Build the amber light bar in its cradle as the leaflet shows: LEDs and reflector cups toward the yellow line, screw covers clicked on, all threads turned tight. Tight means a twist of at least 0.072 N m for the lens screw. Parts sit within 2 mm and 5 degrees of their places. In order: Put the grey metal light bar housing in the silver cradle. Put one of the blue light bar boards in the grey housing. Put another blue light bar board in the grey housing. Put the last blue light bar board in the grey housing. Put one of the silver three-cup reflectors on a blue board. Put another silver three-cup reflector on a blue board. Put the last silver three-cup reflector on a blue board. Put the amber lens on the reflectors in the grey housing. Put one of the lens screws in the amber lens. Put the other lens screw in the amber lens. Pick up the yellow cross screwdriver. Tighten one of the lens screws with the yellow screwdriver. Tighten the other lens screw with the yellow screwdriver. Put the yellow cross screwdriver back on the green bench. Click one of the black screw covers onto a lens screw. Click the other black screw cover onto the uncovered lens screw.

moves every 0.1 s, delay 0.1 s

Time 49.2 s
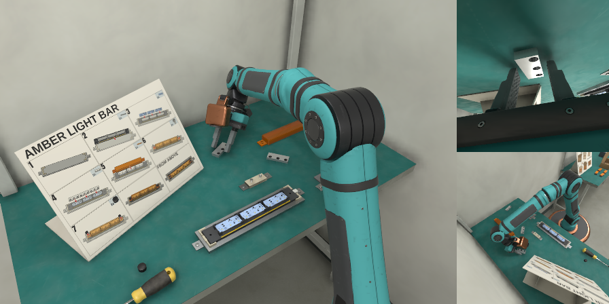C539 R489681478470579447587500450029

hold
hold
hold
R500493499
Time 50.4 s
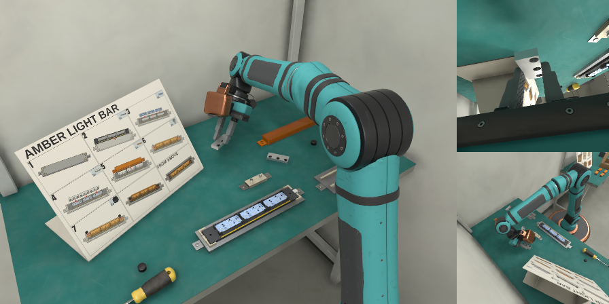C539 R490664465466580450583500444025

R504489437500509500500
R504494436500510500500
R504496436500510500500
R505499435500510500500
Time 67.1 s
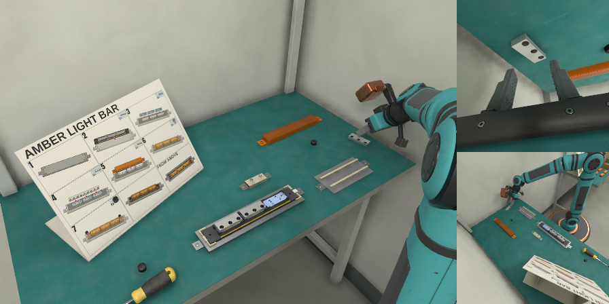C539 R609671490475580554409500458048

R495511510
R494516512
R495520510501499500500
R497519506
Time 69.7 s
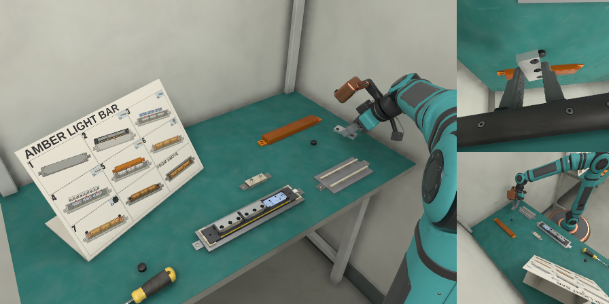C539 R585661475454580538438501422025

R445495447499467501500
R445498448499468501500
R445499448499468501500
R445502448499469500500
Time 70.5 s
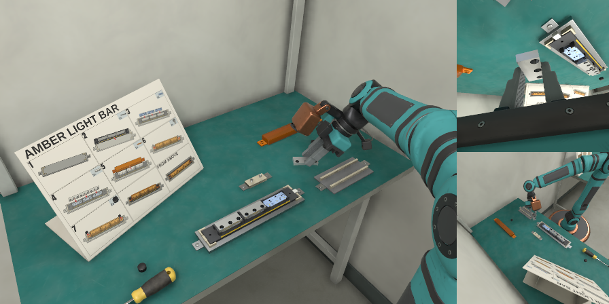C539 R549661439441581496508500400025

R450512450499469501500
R455515456500471501500
R463518463500474501500
R476517475500481501500
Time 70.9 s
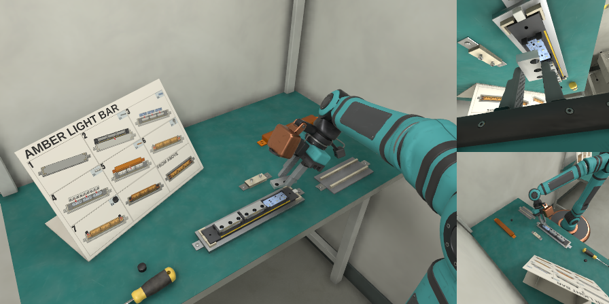C539 R533666423446580475542500409025

R486515485499487500500
hold
R498504498
hold
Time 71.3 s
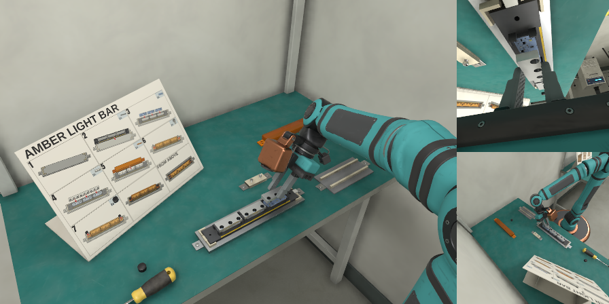C539 R528671418450580467555500417025

hold
R500499499
hold
R501500500
R502502501
R503504501500499500500
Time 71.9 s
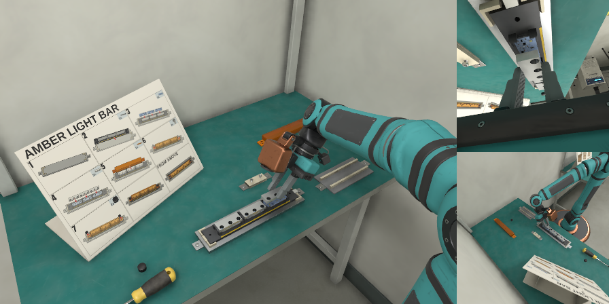C539 R528671418450580467555500417025

R503506501
R502508500
R501508500
R501506499
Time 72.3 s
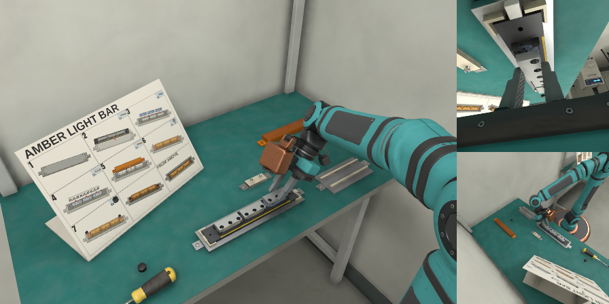C539 R529673419451580466556500417025

R500504499
R500502499501500500500
hold
hold
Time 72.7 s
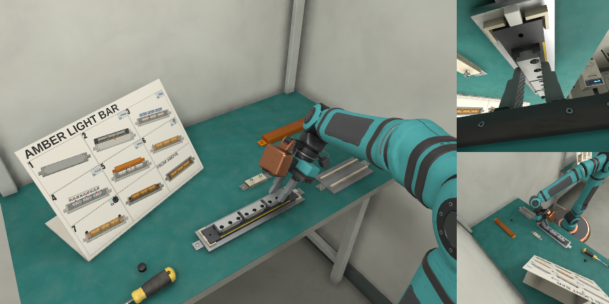C539 R529675419451580467556500417025

hold
R500500499500500500513
hold
hold
hold
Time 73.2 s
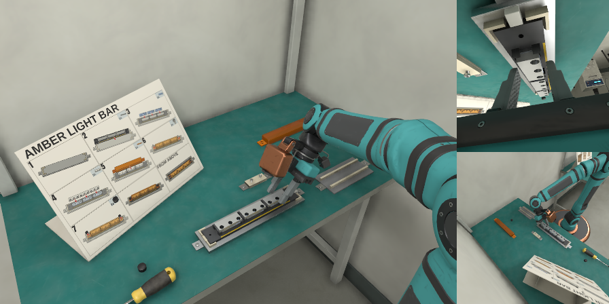C539 R529675419451580467556500417038

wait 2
R500494499
R500488500500502500500
R499478505500509500500
R498472511500517500525
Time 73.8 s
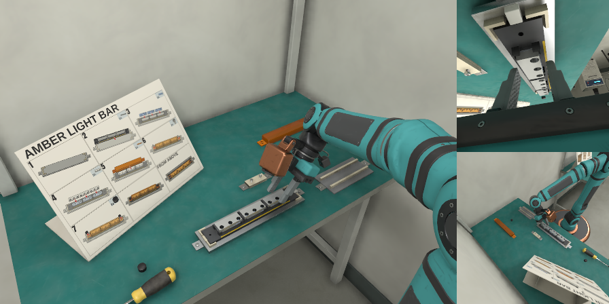C539 R529674419451580467556500417038

R497471520500528501500
R496476527500536501500
R496482532500542501500
R496487534501543500500
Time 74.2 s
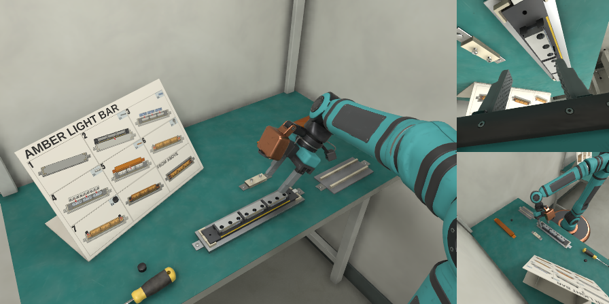C539 R528665425443580481531500405063

R496491535501544500500
R497493535501544500500
R497494536501544501500
R498495536502544501500
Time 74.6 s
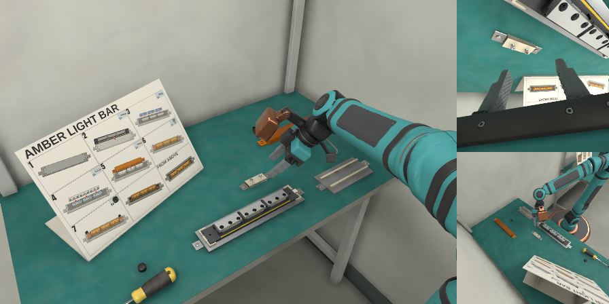C539 R526662437442580511480499402063

R498496536502543500500
R498497535502543500500
R498498533502540500500
R499499529502537500500
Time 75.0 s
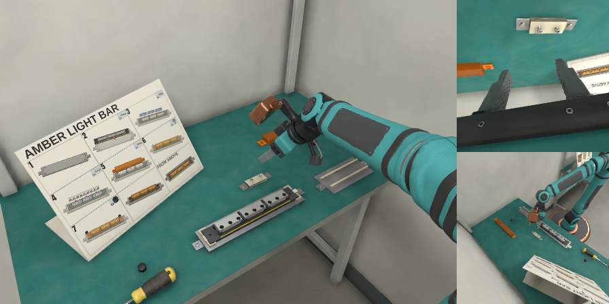C539 R525661449455580539434499425063

R499499526502533500500
R499499525502530500500
R499499524502528500500
R499500523501528500500
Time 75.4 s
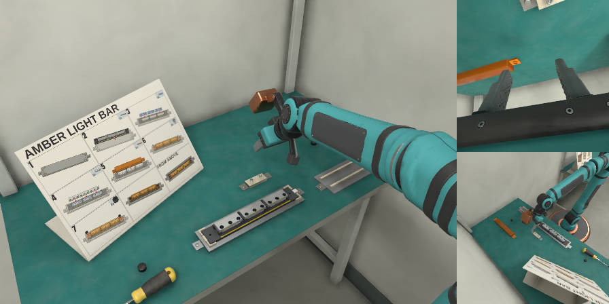C539 R524661459474580554409500458063

R500501523501529500500
R500501524501530500500
R500503526501533500500
R500503528501537500500
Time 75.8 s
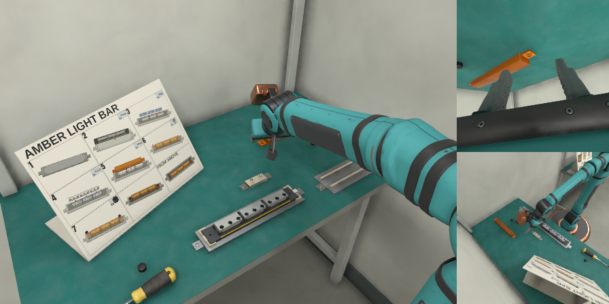C539 R524661467494579560400500490063

R501505531500541499500
R501505532500543499500
R502508533500543499500
R503510531501542499500
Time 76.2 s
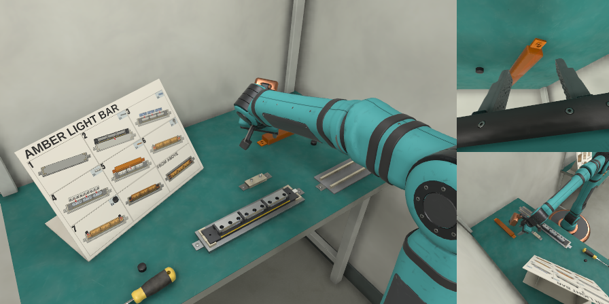C539 R524663478521579557406500535063

R505512527501539499500
R506513521500533499500
R507512514500525500500
R507510509500516500500
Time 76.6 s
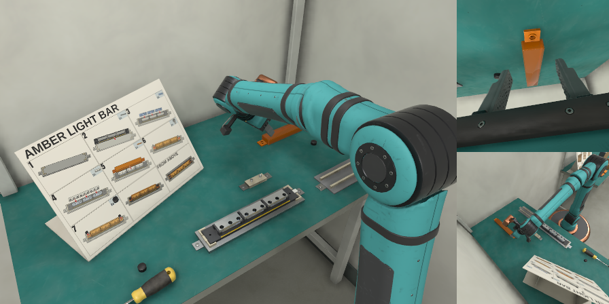C539 R525667488545579542432500574063

hold
R502502501500503499500
hold
hold
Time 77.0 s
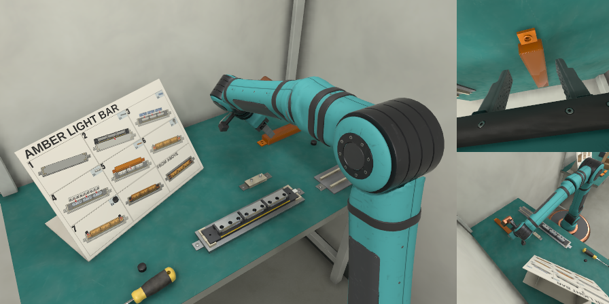C539 R527670490551579535444500583063

hold
R505499502
R511500506
R522501513
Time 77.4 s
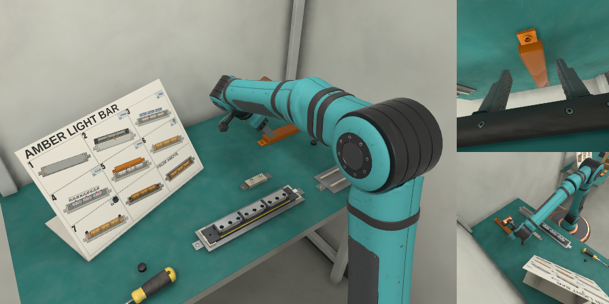C539 R527670491551578535444500583063

R531503519
R538504523
R540505525
R540507526
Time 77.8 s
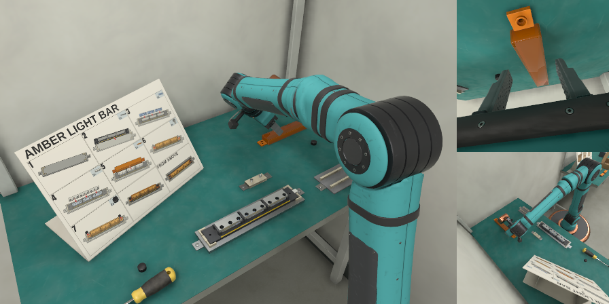C539 R536671497551579534444500583063

R538510525
R532514520
R523516514
R513514507
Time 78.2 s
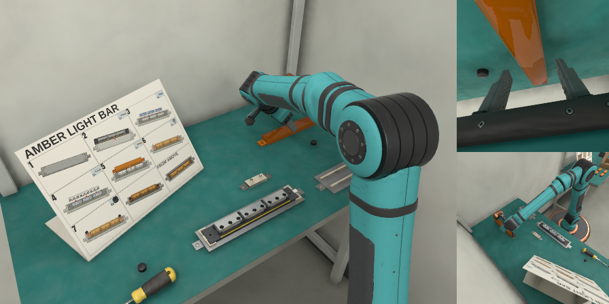C539 R549675506551579534444500583063

R506511503
R501506500
hold
hold
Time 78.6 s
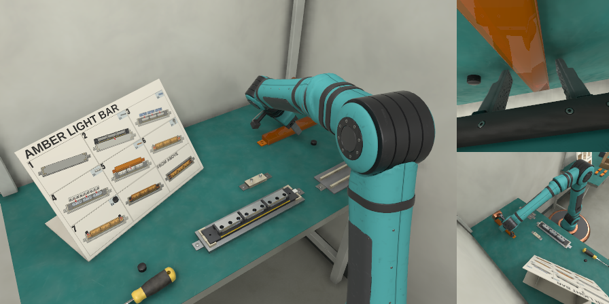C539 R552680508551579535444500583063

hold
R500498499500501500460
R500498499500501500460
R500498499500500500460
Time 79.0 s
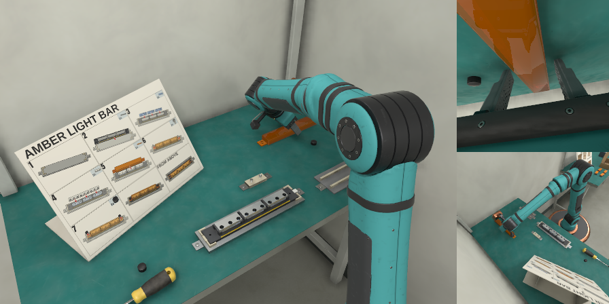C539 R552680508551579534444500583048

R500498498500500500461
hold
hold
hold
R500493499
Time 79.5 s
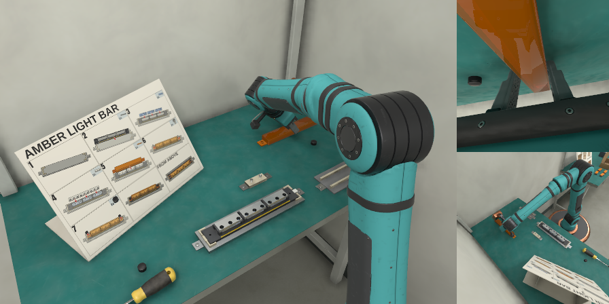C539 R552680508552579534444501583038

R499486498
R498474494
R495464487
R489459472
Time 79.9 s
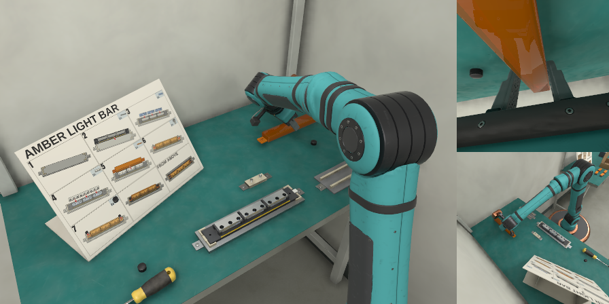C539 R552675507551579534444501583038

R483460457
R478468445
R475476439
R474484436
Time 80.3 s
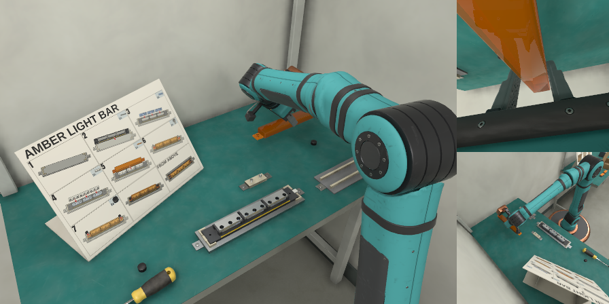C539 R546663493552578535444500583038

R473489434
R473493433
R473496433
R474498433
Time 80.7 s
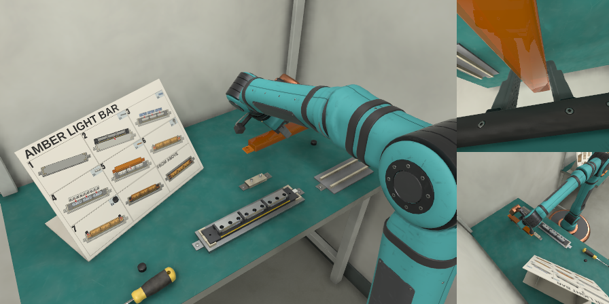C539 R538659471552578535444500583038

R474499433
R473501433
R473503433
R473505433
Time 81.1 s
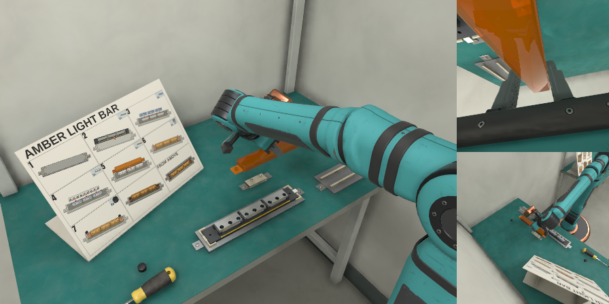C539 R529659448552578535444500583038

R474507434
R474510434
R475512436
R478515444
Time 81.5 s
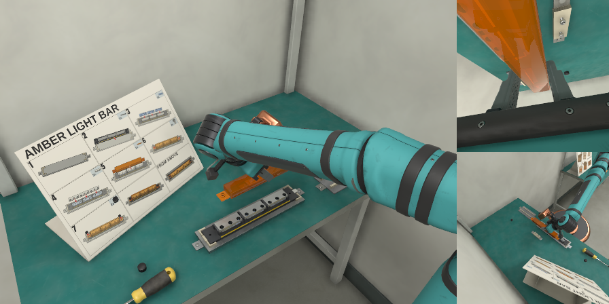C539 R520662425552578535444500583038

R482517454
R488518469499501501500
R493515481
R497510492
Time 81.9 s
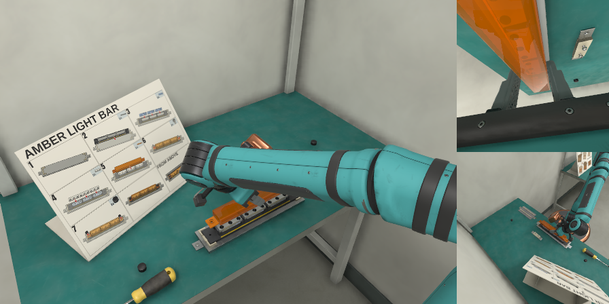C539 R515667410552578535444500583038

R499504497
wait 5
R501499500
hold
hold
R501501499
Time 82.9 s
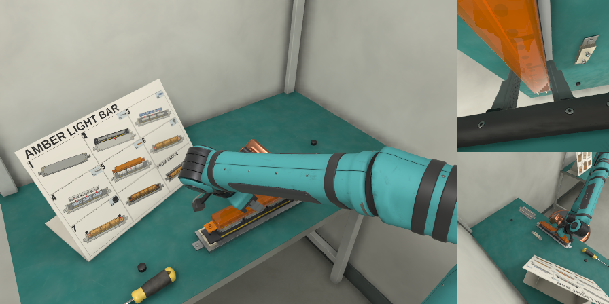C539 R514669409551579534445500583038

R501503499
R501506499
R500507499
R500508499
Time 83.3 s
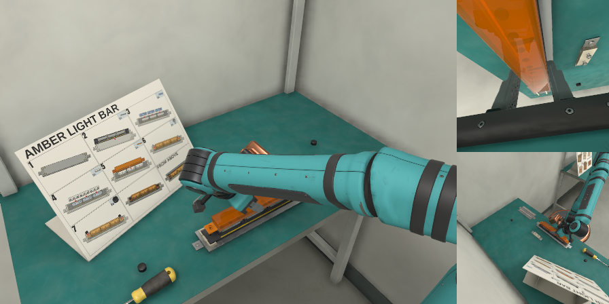C539 R514671409551579534445500583038

R500509499
R501509499
R501508500
R501506500
